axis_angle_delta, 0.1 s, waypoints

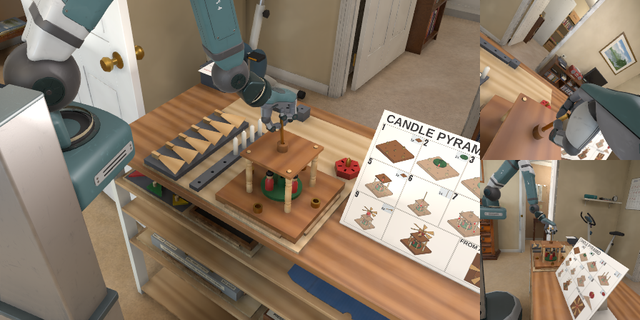R 438 -301 225, 9 -15 -98, 81 -57 16, 0, tips 17 34 106, 19 52 108, 6 45 63. Base. Camera -418 -545 843, 72 30 -63, 38 -92 -1

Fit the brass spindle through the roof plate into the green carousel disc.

position: 0.0 -0.3 -0.3; rotation: -0.60 -0.37 0.71 0.2; gripper: 0.0; thumb: -0.1 0.2 -0.2; index: 0.1 -0.5 -0.3; middle: 0.0 0.0 0.1
base: 0.0 0.0 0.0
